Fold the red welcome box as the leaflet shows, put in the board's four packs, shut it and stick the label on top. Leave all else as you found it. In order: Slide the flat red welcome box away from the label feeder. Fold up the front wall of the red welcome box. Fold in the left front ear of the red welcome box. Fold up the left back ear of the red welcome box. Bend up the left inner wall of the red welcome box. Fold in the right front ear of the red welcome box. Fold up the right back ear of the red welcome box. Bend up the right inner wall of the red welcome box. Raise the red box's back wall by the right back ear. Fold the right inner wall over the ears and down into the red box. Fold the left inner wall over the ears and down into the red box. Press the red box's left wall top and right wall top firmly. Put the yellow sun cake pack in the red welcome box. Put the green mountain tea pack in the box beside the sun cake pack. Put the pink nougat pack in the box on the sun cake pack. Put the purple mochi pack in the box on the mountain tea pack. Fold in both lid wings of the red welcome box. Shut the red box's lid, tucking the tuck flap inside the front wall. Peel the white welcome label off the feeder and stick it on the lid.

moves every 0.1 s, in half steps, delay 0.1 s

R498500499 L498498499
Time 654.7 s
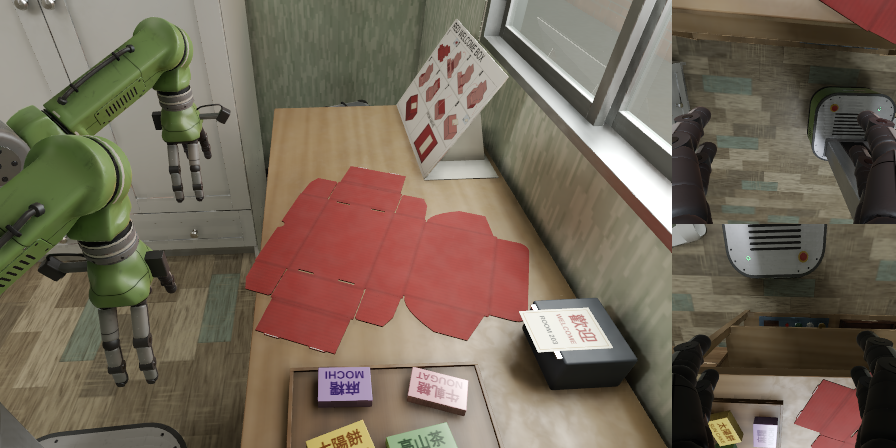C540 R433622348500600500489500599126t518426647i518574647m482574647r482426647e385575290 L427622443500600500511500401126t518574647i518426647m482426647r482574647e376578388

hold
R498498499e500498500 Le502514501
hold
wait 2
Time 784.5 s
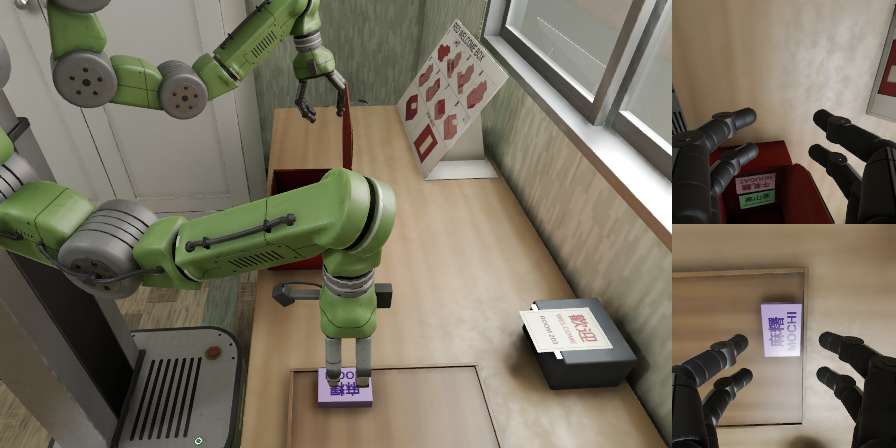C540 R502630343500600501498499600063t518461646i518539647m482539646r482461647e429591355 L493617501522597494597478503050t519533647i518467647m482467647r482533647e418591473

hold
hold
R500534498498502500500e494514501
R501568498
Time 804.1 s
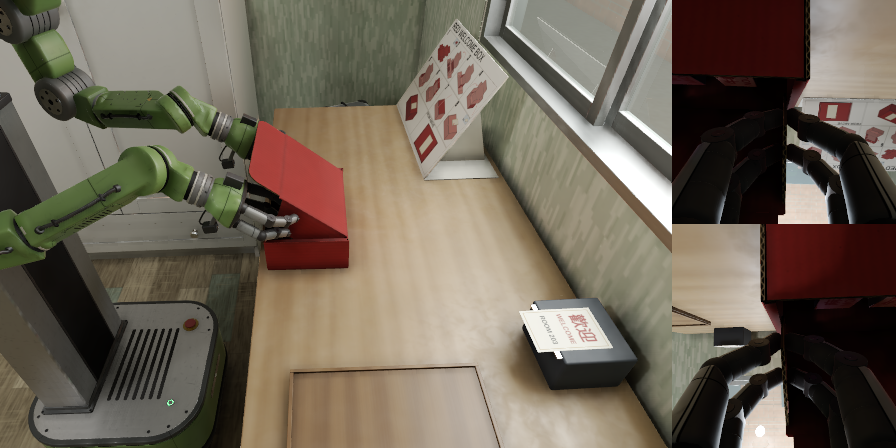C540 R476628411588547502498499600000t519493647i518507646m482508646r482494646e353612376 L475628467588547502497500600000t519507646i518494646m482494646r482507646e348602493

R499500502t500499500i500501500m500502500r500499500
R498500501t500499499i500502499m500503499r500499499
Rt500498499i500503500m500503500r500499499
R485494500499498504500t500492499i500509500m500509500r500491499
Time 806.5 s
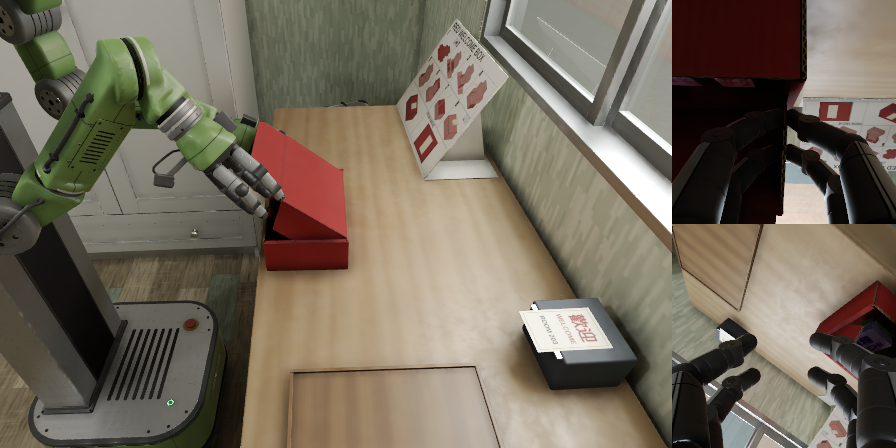C540 R469600393562578488452549573046t519469646i518531646m482531647r482469647e374602386 L475628466588547502498500600000t518507646i518494646m482493646r482506645e348603493

R478466558477458514500
R479472561478460512500
R479482570480460511500
R479494578482458511500
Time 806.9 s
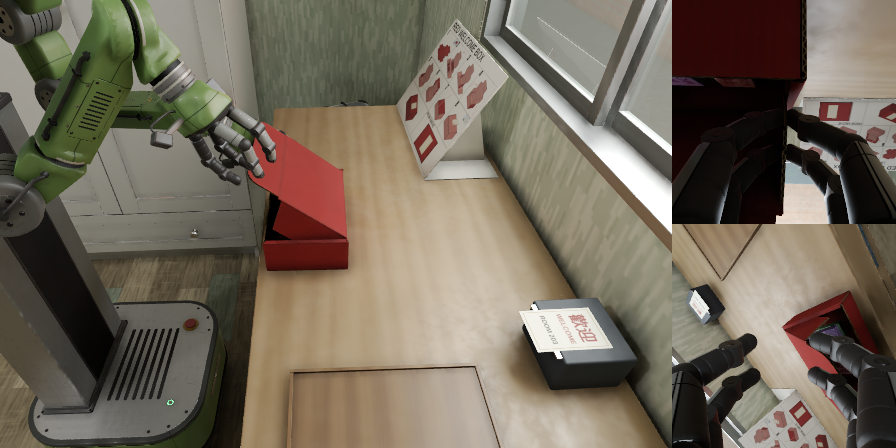C540 R464593406557582493428553545046t519469646i518531646m482531647r482469647e376594387 L475628466588547502498500600000t518507646i518494646m482493646r482506645e348603493

R479502586484458508500
R480510590483460507500
R481516592485462506500
R486524580489468507500e508490516 Le500502500
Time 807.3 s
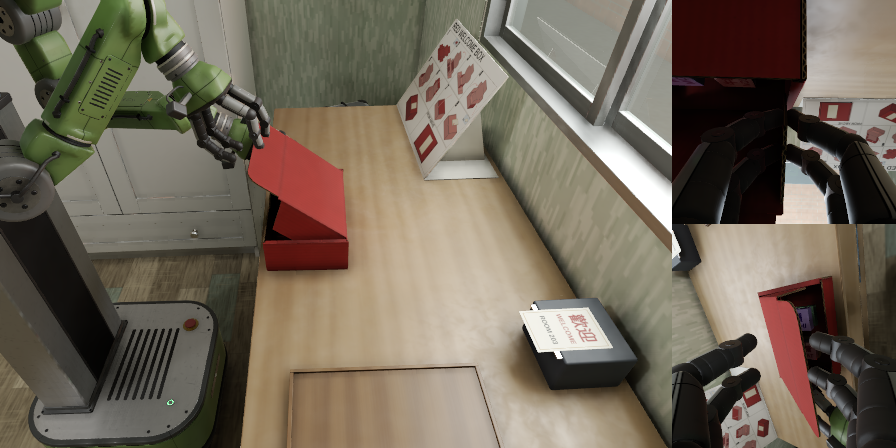C540 R459594425553585498416552513046t519469646i518531646m482531647r482469647e379590390 L475628466588547502498500600000t518507646i518494646m482493646r482506645e348603493

R493534560494478508500
R501546537496488509500 Lm500522488r500480490
R508552521499494513500
R507542511501498510500
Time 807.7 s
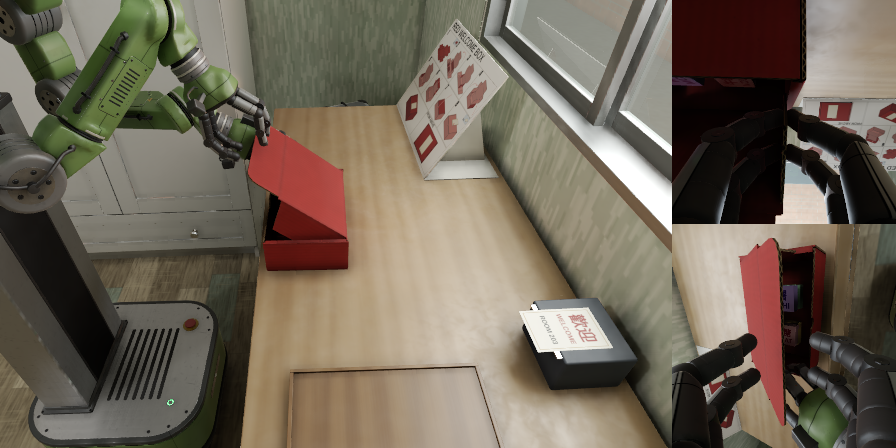C540 R458603437547588500412547498046t519469646i518531646m482531647r482469647e381589393 L475628466588547502498500600000t518507646i518494646m482493646r482506645e348603493

R503520503
hold
hold
hold
hold
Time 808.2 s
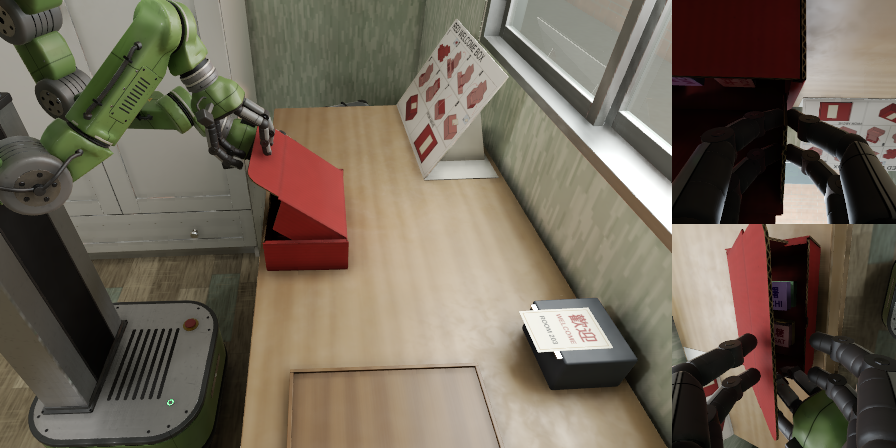C540 R459607438544590501410544497046t519469646i518531646m482531647r482469647e382590394 L475628466588547502498500600000t518507646i518494646m482493646r482506645e348603493

hold
R499498498
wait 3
Lt500490496i500511495m500512495r500490496
L498500499t500501500i500501500m500501500r500499500
Li500499500m500499500r500501500
L498500499t500501500i500499500m500499500r500501500
Lt500501499i500498499m500498499r500502499
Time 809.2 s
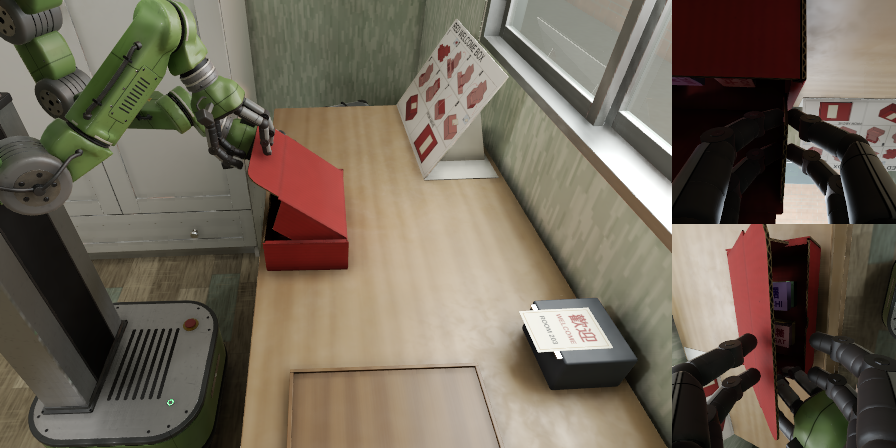C540 R459607438544590501410544497046t519469646i518531646m482531647r482469647e382590394 L475628466588547502498500600000t518509647i518493646m482492647r482507646e348603493

L492496500t500502499i500497499m500498499r500502499
L471482499500500506500t500509499i500491500m500491500r500509500
L449470503500500515500t500514500i500486501m500486500r500515501e475488517
L443466513500496515500t500517500i500482501m500482500r500519501e472494518
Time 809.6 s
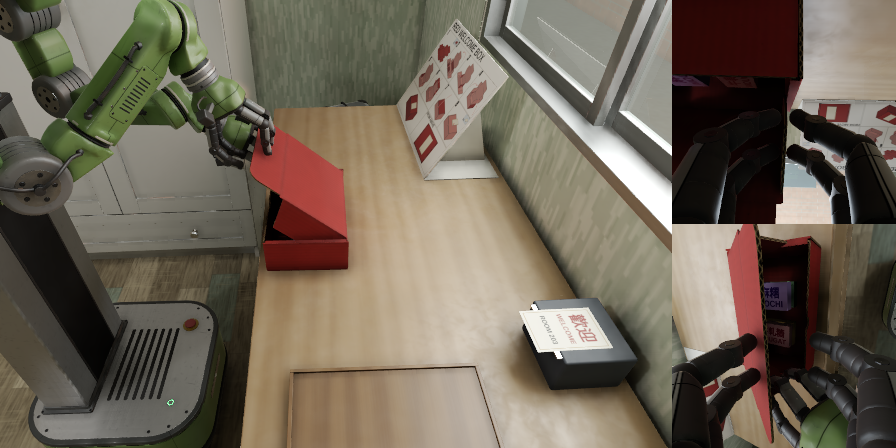C540 R459607438544590501410544497046t519469646i518531646m482531647r482468647e382590394 L470626466586550502498500600011t518514646i518487646m482487646r482513646e346602494

L449470526501490510500t500518500i500480500m500481500r500520500e474498517
Rr500501500 L469482554500478506500t500518500i500480500m500481500r500520500
L492496579499470502500t500518500i500480500m500481500r500520500
L507500587500468500500t500514500i500484500m500484500r500515500
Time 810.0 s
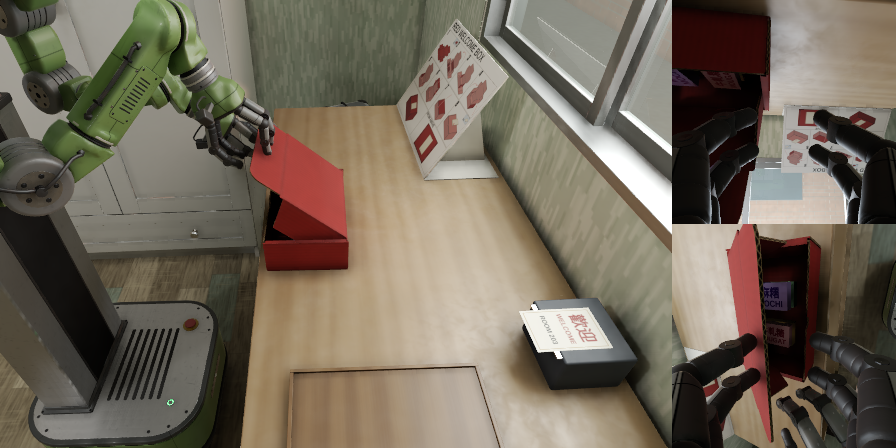C540 R459607438544590501410544497046t519469646i518531646m482531647r482468647e383591394 L461621476582556511486500599055t518536646i518465646m482465646r482536646e340600497

L516502583501470504500t500509500
L545504561497486513500
L574506538493504520500r500502500
L593504523490514525500
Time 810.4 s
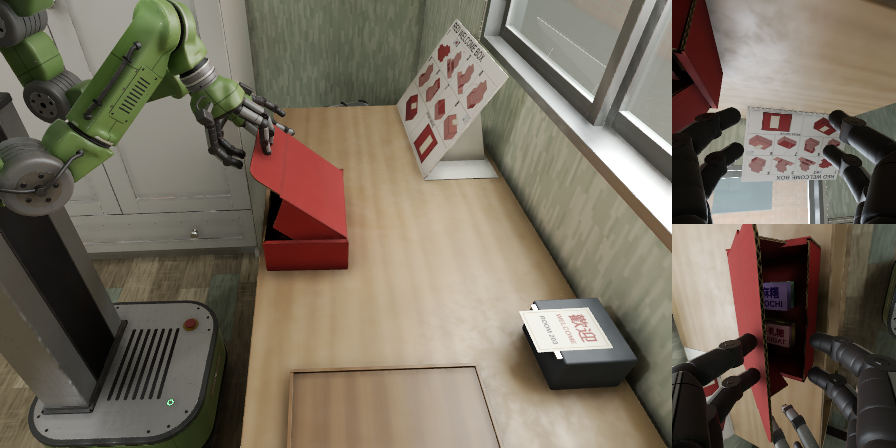C540 R459607438544590501410544497046t519469646i518531646m482531647r482468647e383591394 L469623492576562521472501596079t518548647i518453646m482453646r482547646e344602489

R496506499e495496495 L599504513491520529500
R479530499501500504500 L601506506496524530500
R460560498502500506500 L599508499497528528500
R454574498500500506500r500501499 L596510489501532527500
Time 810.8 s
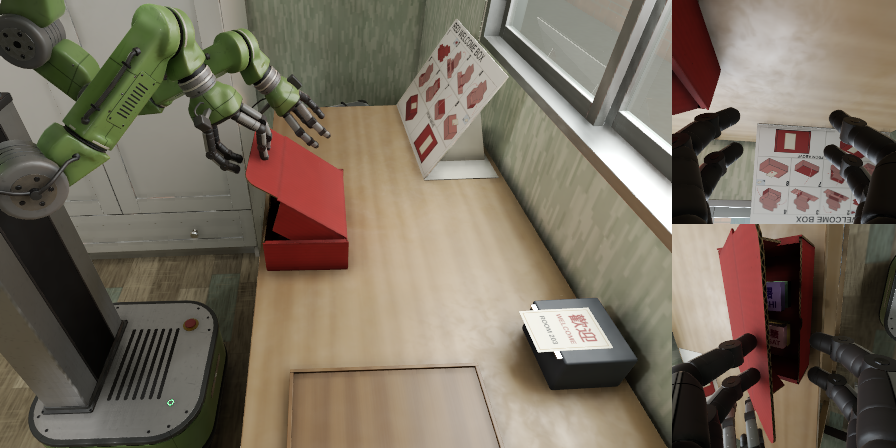C540 R456611438542591501409542498046t519469646i518531646m482531647r482469647e381591393 L490625494563578507488501599080t518548647i518452646m482452646r482548646e374601485

R458576499500500506500t500500501 L594508481505536526500
R467580499500500506500r500502499 L590510474507536525500
R473570499500500506500t500501501 L582514464507536525500
R491510498 L567516449506536523500
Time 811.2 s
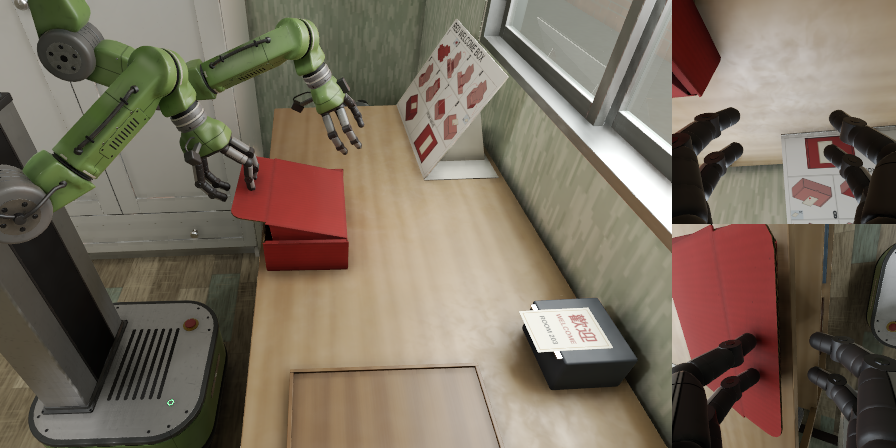C540 R448628438539592500408539497047t519468647i518531646m482531647r482468646e374599387 L511628490546589495515498599080t518548647i518452646m482452646r482548646e404593487

R512448499 L553516434506536521500
R525422500t499501499r500501500 L539518419505536519500
R523426502501500498500t500500499r500500501 L526520410505534517500
R498450507r500499501 L518522411504532514500
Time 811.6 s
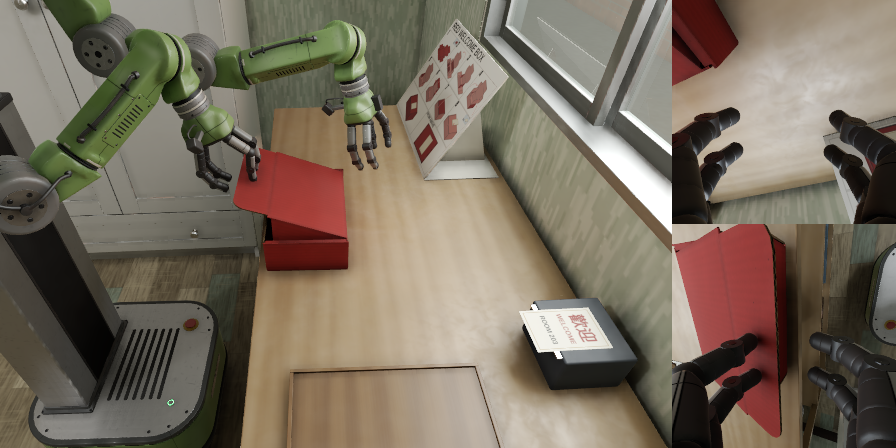C540 R451618438538593501408538498046t518469647i518531646m482531647r482470646e377596389 L522632474528595488542499591080t518548647i518452646m482452646r482548646e425582484

R466474513499500498500 L510524419503528512500
R441494518499500496500 L492530446502518508500
R433502520 L479532475501508504500
R456504512 L481520492
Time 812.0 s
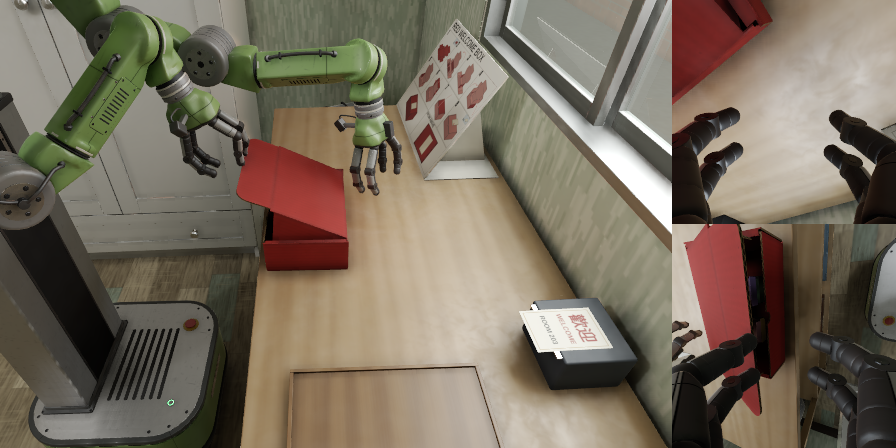C540 R443614441540592501409540498046t519469646i518531646m482531647r482468647e376593389 L522639460518598487557501582080t518548647i518452646m482452646r482548646e434575477

R485502504500500500500 L494504500
hold
hold
R508512500 L489500497
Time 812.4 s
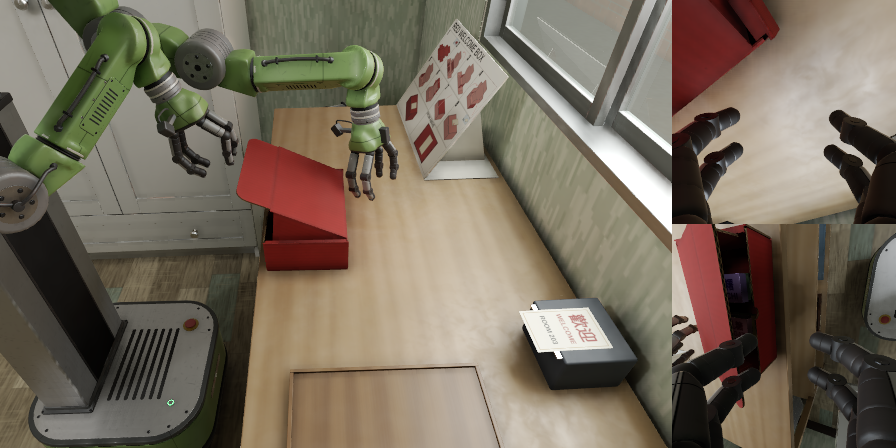C540 R440614442541591501409541498046t519469646i518531646m482531647r482469647e374594387 L521640460518598486557501582080t518548647i518452646m482452646r482548646e433577477

R516522498 L478498494499500498500
R516520498 L482498494
R512512499
R510506499 L498498501
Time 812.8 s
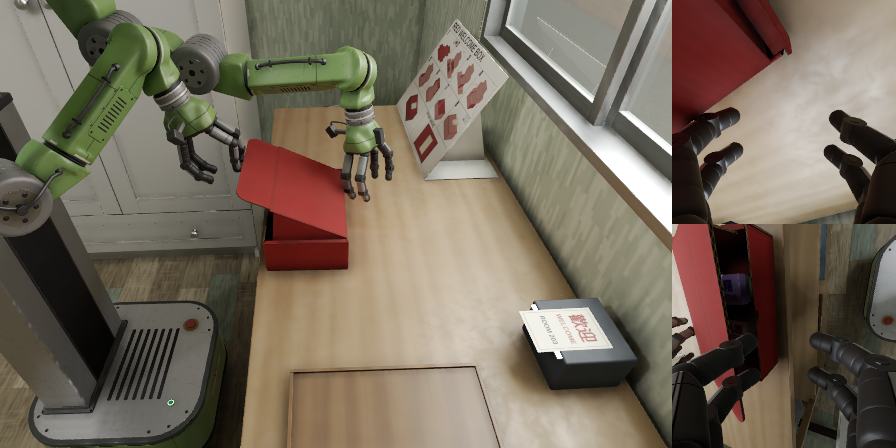C540 R443618442540592501408540498046t519469646i518531646m482531647r482469647e374596388 L518641459518597486557501582080t518548647i518452646m482452646r482548646e430579477

R510506499
R508510500
R506512498501502502500r500494501 Li500497500
R504514499
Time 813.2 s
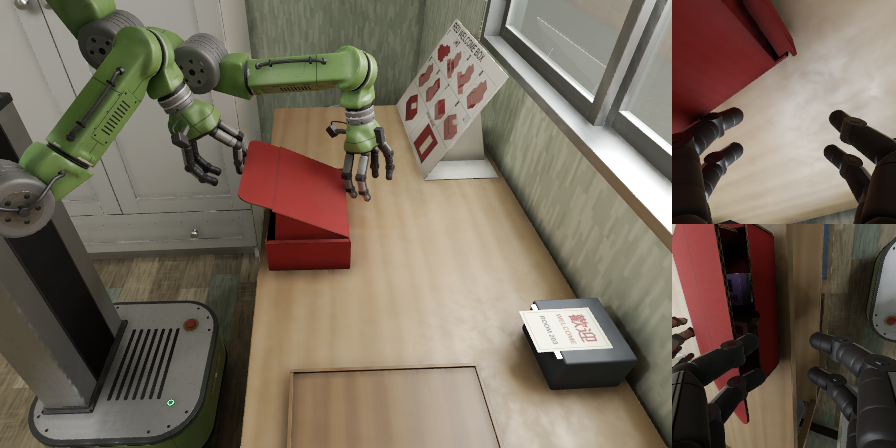C540 R444619442541591501409541498045t519470646i518531646m482531647r482475646e375597388 L519640459519597486557501582076t518548647i518456647m482452646r482548646e430579477

R502518499499500504500t500498501r500491501 Li500494500
R502522499r500489502 Li500492500
R502524499497500505500r500488502 Li500491499
R502528499498500507500t500496501r500486502 Li500489499
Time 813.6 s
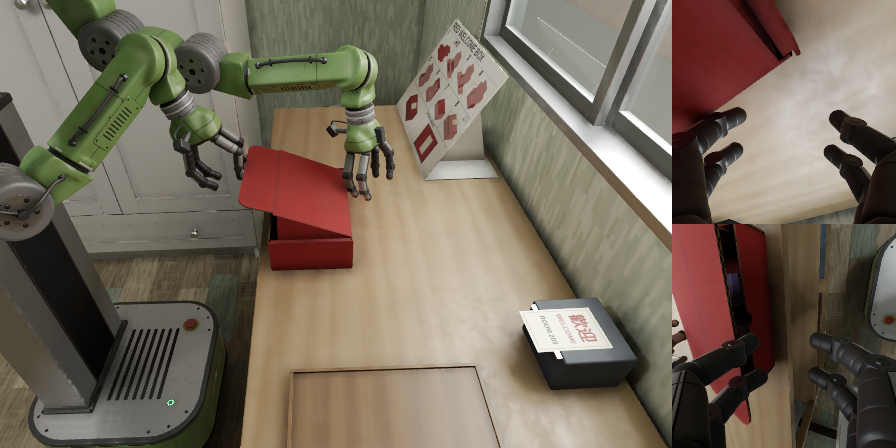C540 R444623442539592502408539498044t519471646i518531646m482531647r482476645e375598388 L519640459519597486556501583074t518548647i518458647m482452646r482548646e431579477

R502528499500500508500r500484502 Li500488498
R506526500500502506500t499495501r500482503 Li500486498
R508526500t499494501r500481503 Li500484498
R510522499497500505500r500479503 Li500482498
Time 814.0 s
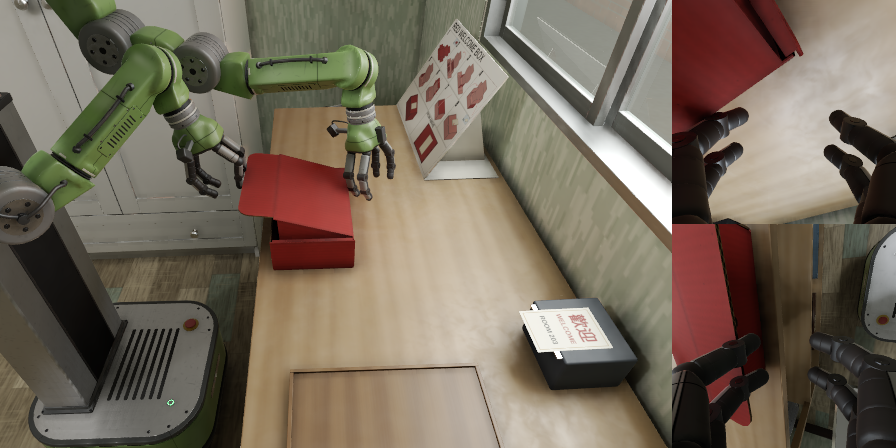C540 R443628442536593502407536498043t518472646i518531646m482531647r482477645e374599387 L519640459519597486556501583072t518548647i518460647m482452646r482548646e431579477

R512520499t500493501r500477503 Li500480498
R516518500499502504500t500492501r500475503 Li500478497
R520514499r500473503 Li500477497
R523514500t500493500r500474502 Li500476496
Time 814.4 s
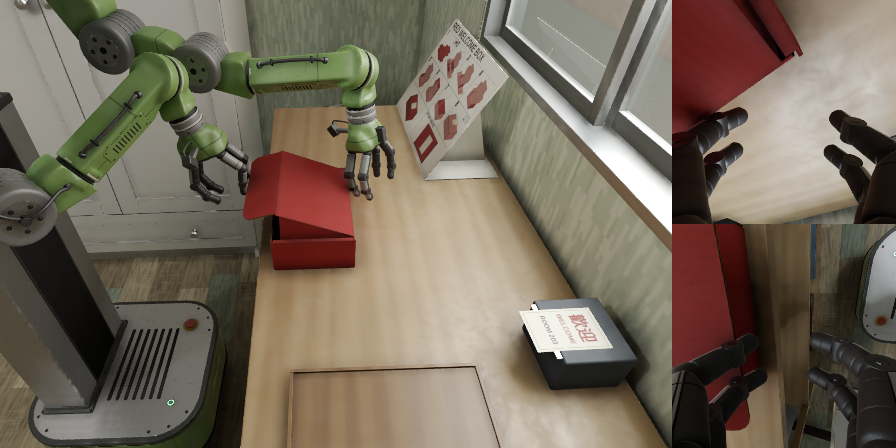C540 R444631442534594502406534498045t518470647i518531646m482531647r482476646e375600388 L520640459519597487556501583073t518548647i518459647m482452646r482548646e431579477

R525512500500500500500t500501499r500480500 Li500481497
R537510499500500494500t500504499r500487499
R549508499499500488500t500505500r500493499 Li500491498
R556502502500500484500r500498499 Li500495499
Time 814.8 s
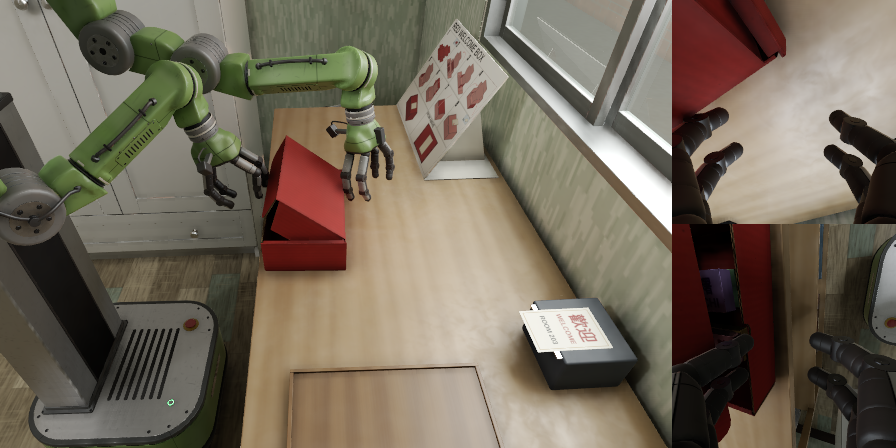C540 R452635442537593501407537498048t518467646i518531646m482531647r482455648e377602390 L519640459518597486557501582090t518548647i518442646m482452646r482548646e430579477

R548496502500500484500r500501499 Li500498499
R498482501r500504500 L496500499i500501500
R448466497500502500500r500505500 Li500503500
R431452496501502504500r500506500 Li500505500
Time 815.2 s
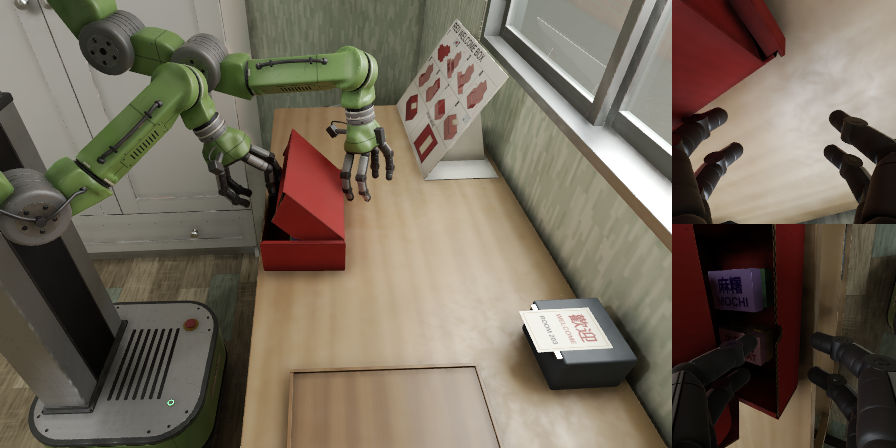C540 R456632442545590501410545498046t518469647i518531646m482531647r482459647e378603391 L519640459518597486557501582090t518548647i518442645m482452646r482548646e430579477

R438442492499500504500r500506500 Li500506501
R456434481499500504500r500507500 Li500506501
R474432474r500506499 Li500506501
R487456481
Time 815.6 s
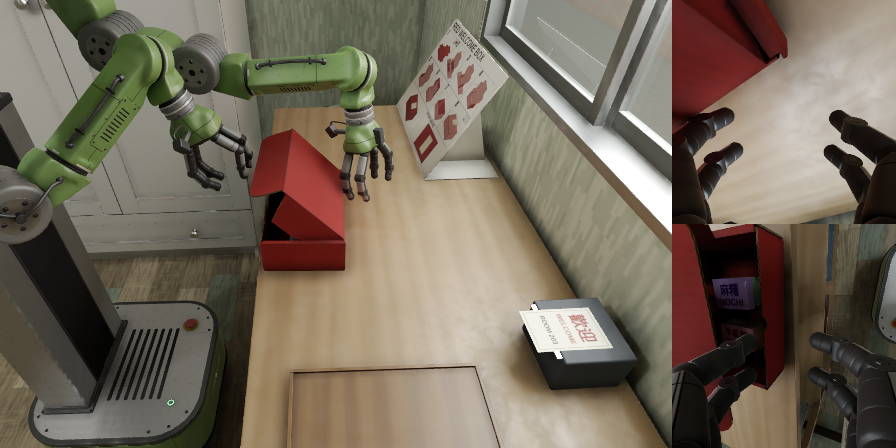C540 R445619439543590501410543498046t518469647i518531646m482531647r482466647e374598387 L518641459518597486557501582084t518548647i518448646m482452646r482548646e430579477

hold
Rr500501500
hold
hold
hold
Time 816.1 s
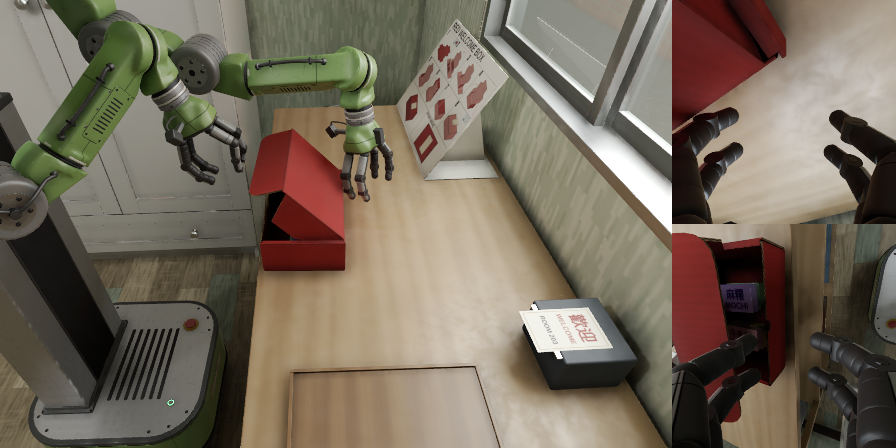C540 R444615437542591501409542498046t518469647i518531646m482531647r482469646e373596386 L518641459518597486557501582081t518548647i518451646m482452646r482548646e430579477

L498496499
R496498499 L496496499
hold
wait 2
R518472504500502500500 L498498499500502500500
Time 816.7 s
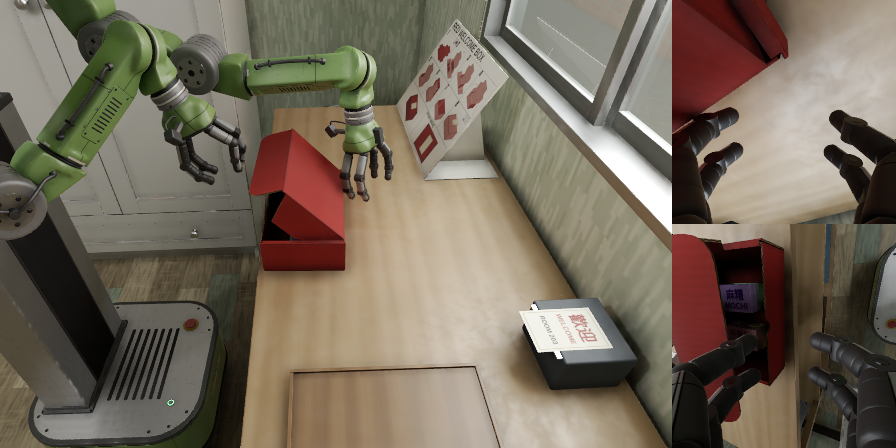C540 R444615437542591501409542498046t518469647i518531646m482531647r482469647e373596386 L518640459518597486557501582081t518548647i518451646m482452646r482548646e430580477

R537446507 L495498495500504500500
R555452506501502502500 L495498497500504500500
R569468502
R575476501501500502500 L498500499
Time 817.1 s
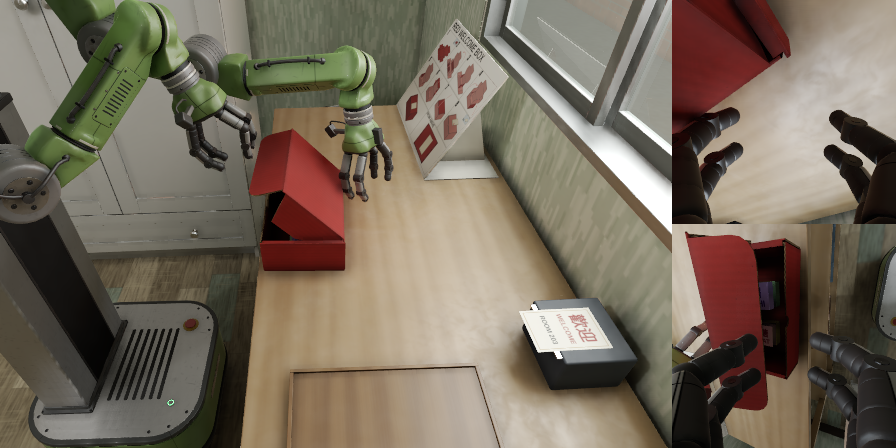C540 R452607438541591500409541500046t518469647i518531646m482531647r482469647e379591392 L518640458518597486559501581080t518548647i518452646m482452646r482548646e430580477

R570484500
R554500500499500496500
R533516500499500490500
R512522499501500479500
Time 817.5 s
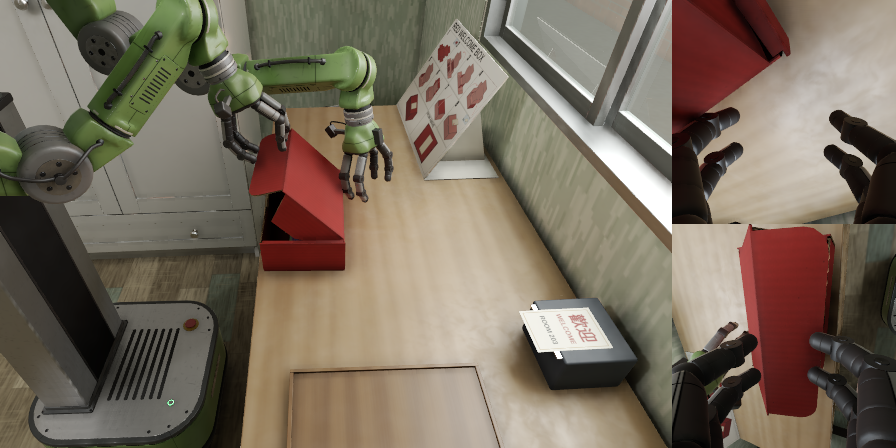C540 R467605439541591500409541500046t518469647i518531646m482531647r482469647e390589399 L518640458518597486559501581080t518548647i518452646m482452646r482548646e430580477

R498522499501500471500
R494526500501500473500
R500534500501500479500
R508540500498500494500
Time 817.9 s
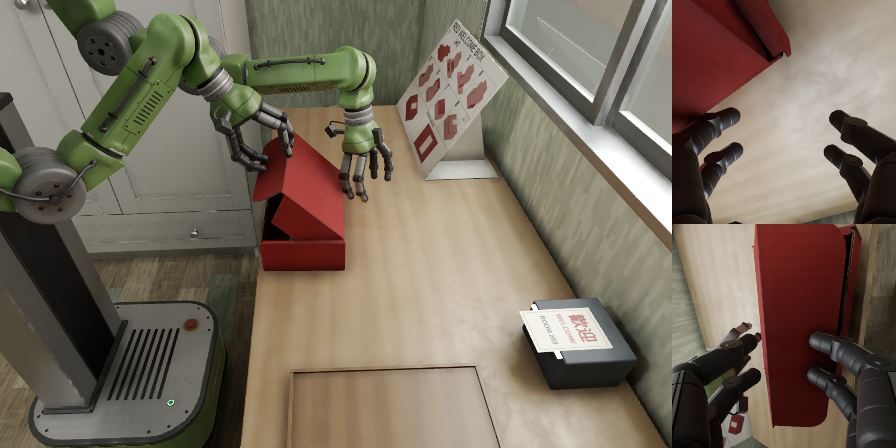C540 R469609438556583500417556500046t518469647i518531646m482530646r482469647e384597395 L517640458518597486559501581079t518548647i518453647m482452646r482548646e430580477

R515540500498500509500 Li500498500
R518536499501500518500m500501500
R518532499500500523500
R514530498499500521500 L498498501i500498500
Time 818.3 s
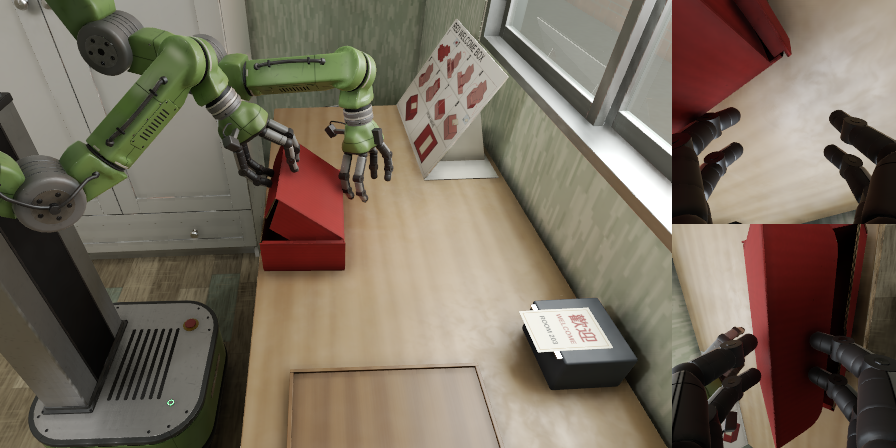C540 R471617439554584500416554500046t518469647i518531646m482531646r482469647e385599395 L517640458518597486559501581079t518548647i518453647m482452646r482548646e430580477

R508528500500500515500
R500530500
R494532500499500498500i500498501m500498501
R485530500501500489500
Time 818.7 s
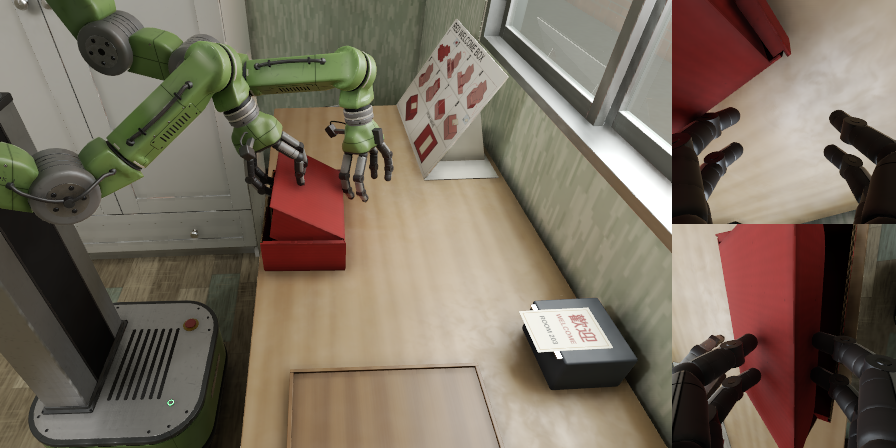C540 R474624439542591500409542500048t518469647i518533646m482533646r482469647e389598398 L518640458518597486559501581080t518548647i518452647m482452646r482548646e430580477

R483528498502500483500i500497500m500497500 Li500498500
R487518499m500496500
Ri500496500
R498500501499500498500i500496500m500496499
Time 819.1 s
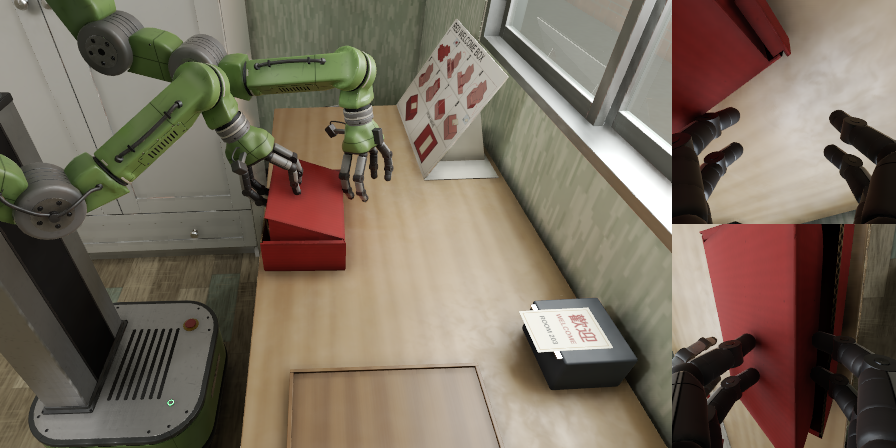C540 R471630438549587500413549500050t518467647i518533647m482533647r482467647e383602394 L518640458518597486559501581080t518548647i518452647m482452646r482548646e430580477

R498500501t501503499m500496499r500503500
Rt500504499i500494499m500493499r500505499
R496500499501500502500t500508498i500490498m500489498r500510498 Li500498500
R484502500501500510500m500490498e502488499 Le502502499
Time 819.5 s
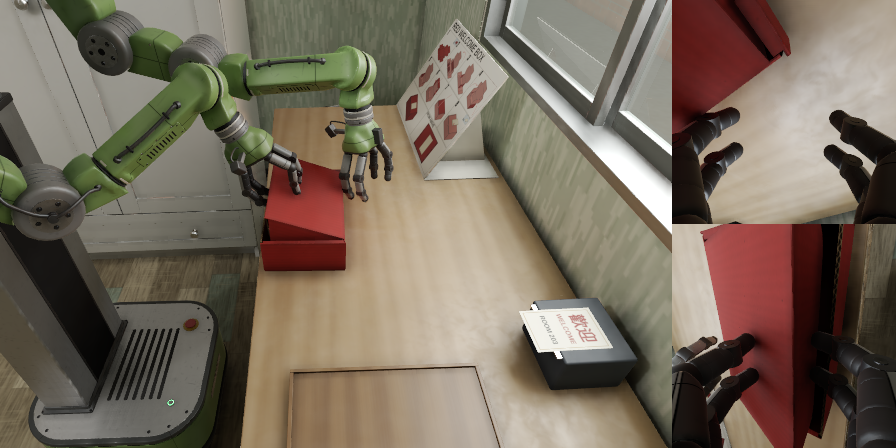C540 R471630439549587500413549500049t519467647i518532647m482532647r482467647e383603394 L518640458518597486559501581080t518548647i518452647m482452646r482548646e430580477

R469506500501500518500i500492498
R469510500498500525500m500494499 Li500501500
R479512499499500529500t500505499i500496499m500496499r500507499
R487516499501500529500t500501500i500499499m500499499r500505499
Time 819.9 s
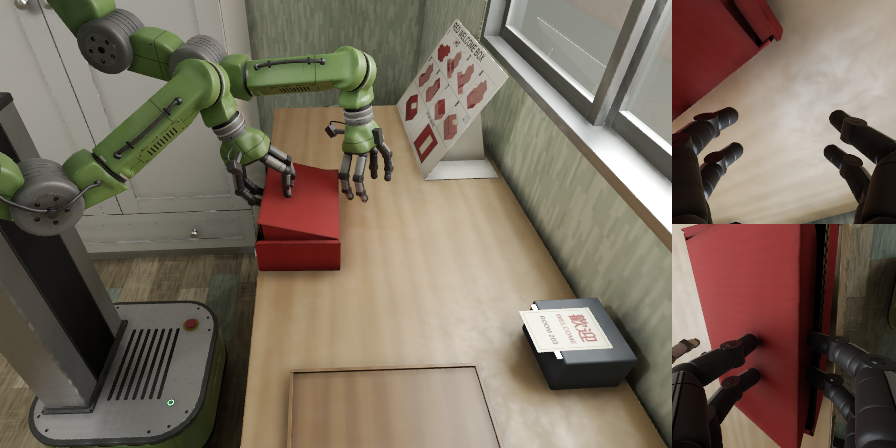C540 R466631438539592500408539500041t518471646i518527646m482527646r482468646e384600394 L517640458518597486559501581081t518548647i518451647m482452646r482548646e430580477

R490524501501500527500i500501500r500503500
R494524500498500517500m500502501r500503500
R496522499t500497501i500505501m500505501r500499501
R496514499501500502500m500505501
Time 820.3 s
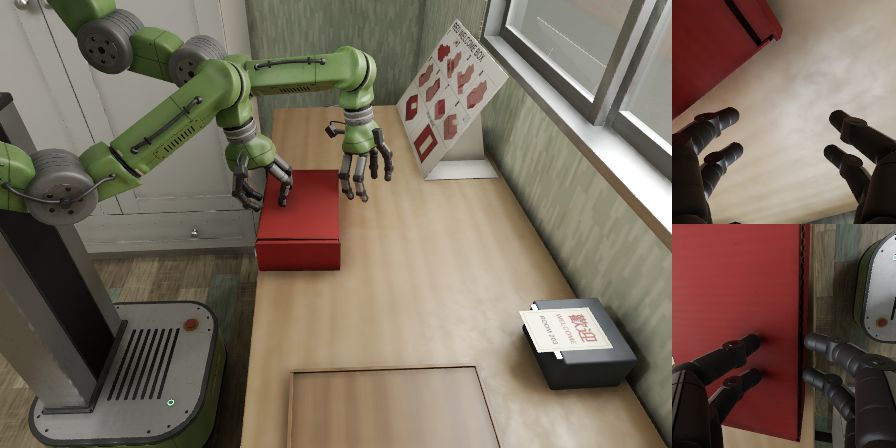C540 R464636439522598500402522500039t518472646i518526646m482526645r482470646e389598397 L518640458518597486559501581080t518548647i518452647m482452646r482548646e430580477

hold
Rr500499501
Rr500500501
R499500498t500503500i500498500m500498500r500502501 L500494500t500503500i500497500m500497500r500503500
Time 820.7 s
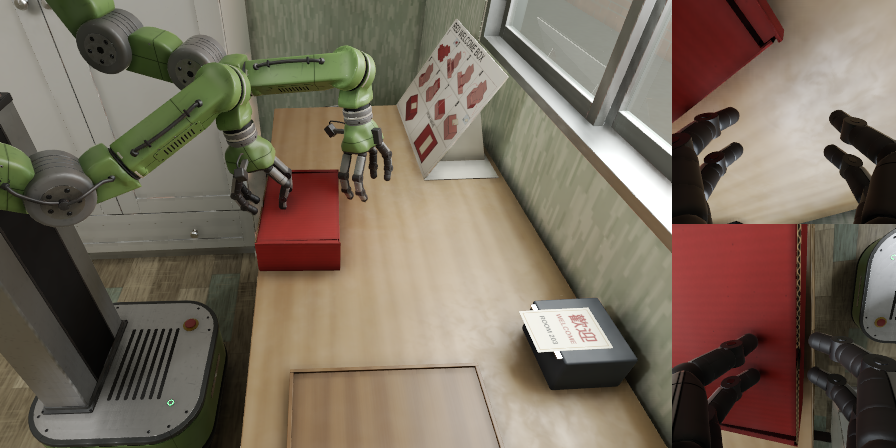C540 R463637439522598501402522500045t518469647i518530646m482530646r482468646e389598397 L517640458518597486559501581080t518548647i518452647m482452646r482548646e430580477

R502472491t500508500i500492500m500492500r500508500 L502464501t500507500i500493500m500492500r500508500
R505440480498500499500t500512500i500489500m500488500r500512500 L503434503500498500500t500507500
R522432465499502490500t500504500i500493500m500492500r500509500 L489432511500488500500
R541448450499504480500t500507498i500490498m500490498r500510498 L469450523500478500500
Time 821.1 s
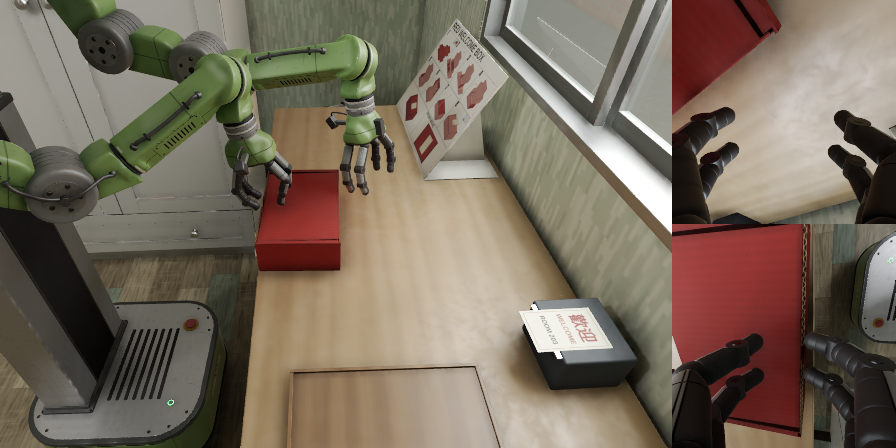C540 R464633437521598500402521500036t518474647i518527646m482527646r482472647e390596397 L518635458518597486559501581089t518552647i518448647m482448647r482552647e430577477

R557466435497504472500t500502500i500499500m500499500r500501500 L453468533500472500500
R570476428497506466500t500503499i500498499m500497499r500503499 L442478538500466500500
R578482426497506466500t500507498i500490497m500490497r500511497 L438484541500464500500
R582486427497506466500t500501500i500499500m500499500r500501500 L438484541502464499500
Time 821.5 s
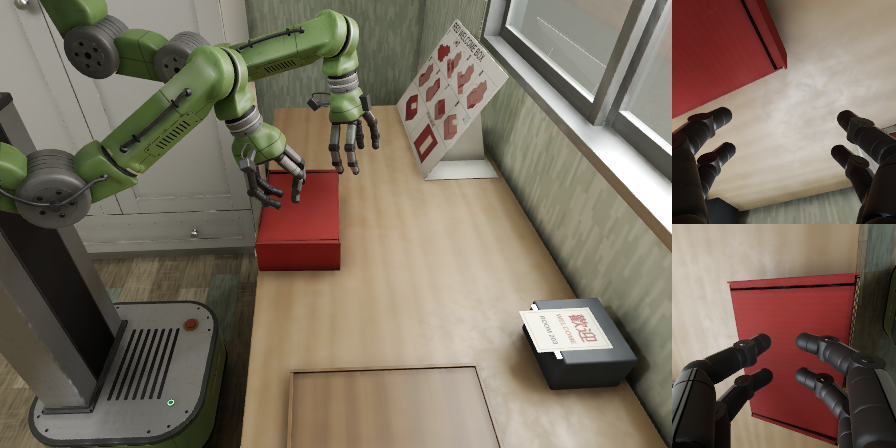C540 R477622423540592498408540503022t518481646i518519646m482519646r482481646e389597394 L509624465521597490541501591094t518555647i518445647m482445646r482555646e421580479

R587488429498506468500t500506498i500491497m500491497r500509497 L438484541502462501500
R589490431498504469500t500497502i500505502m500505502r500495502 L437484542501462502500
R594492432499504471500i500504502m500504502 L437484542500464500500
R597494435497504474500 L442486540500466500500
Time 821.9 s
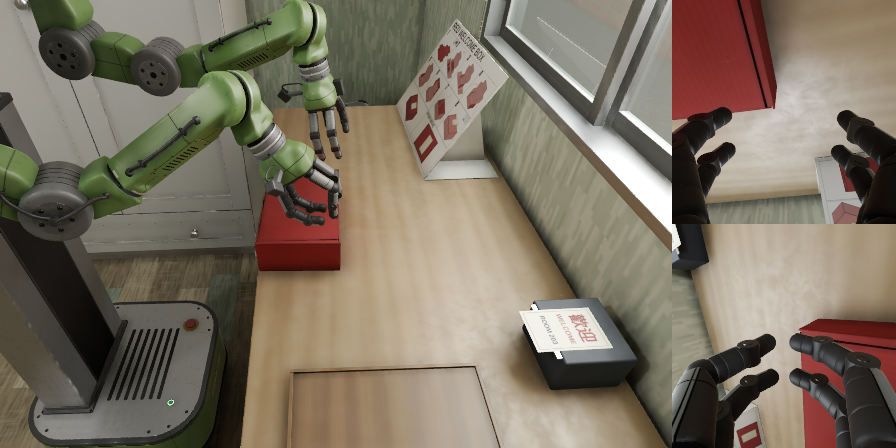C540 R494620409557582495418557505011t518486645i518513644m482512644r482487644e392601391 L498621473524597496517500599094t518555647i518445647m482445646r482555646e407583482

R599496437498504476500 L463492526501478502500
R601498436498504478500
R603500438498504478500
R596500441501504479500
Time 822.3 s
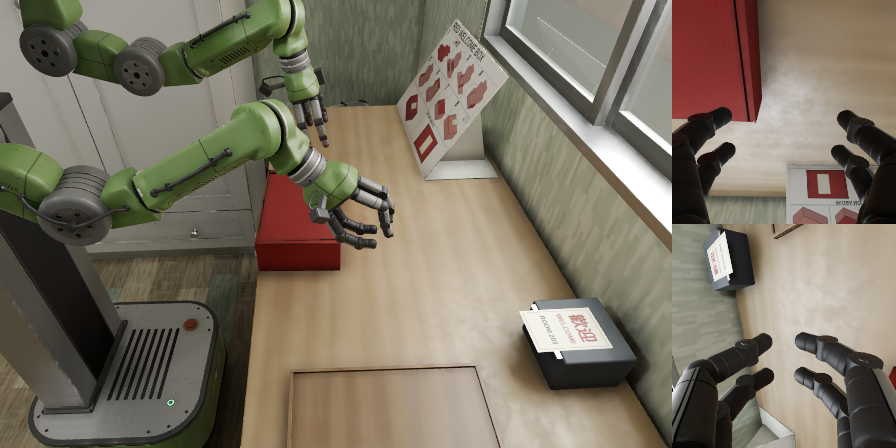C540 R519619393572569492431572506020t518482647i518518646m482517646r482482646e402601389 L488619480525597500497500600094t518555647i518445647m482445646r482555646e400583483

R557498464500502485500
R516496490
R498496501
hold
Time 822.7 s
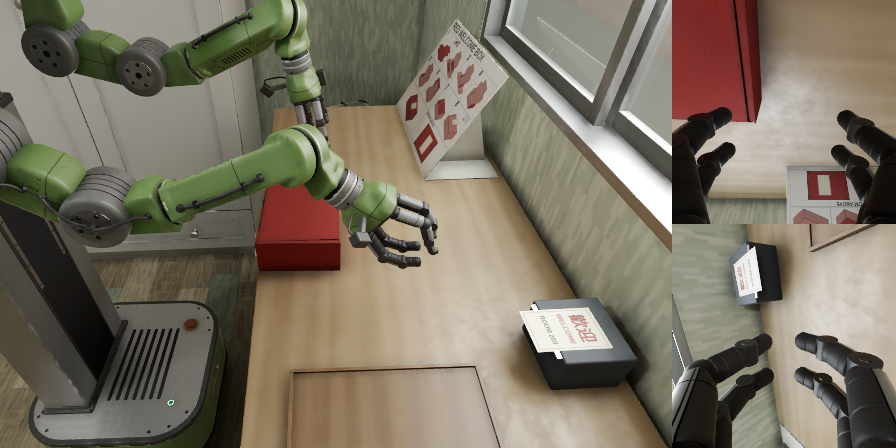C540 R533619385578562491438578507020t518482647i518518646m482517646r482482646e409600387 L489619480524597501497500600094t518555647i518445647m482445646r482555646e400583483

hold
hold
R502500501
L498502501
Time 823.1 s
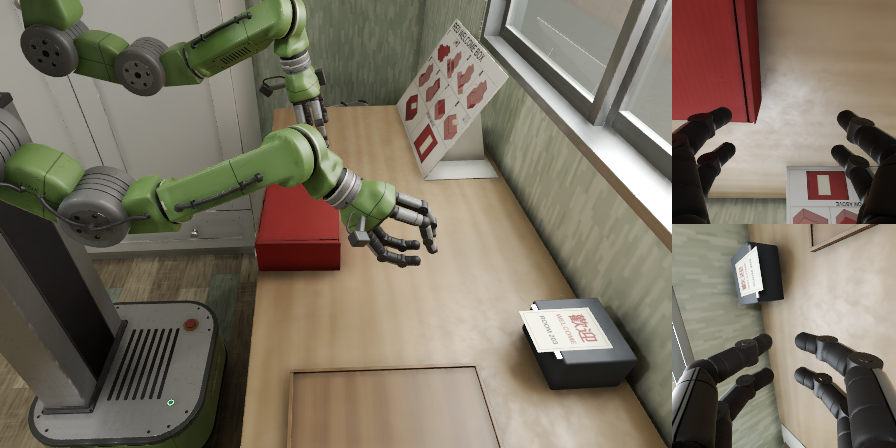C540 R533619385578562491439579507020t518482647i518518646m482517646r482482646e409600387 L488619480524597501497500600094t518555647i518445647m482445646r482555646e400583483

hold
hold
hold
hold
B500497501
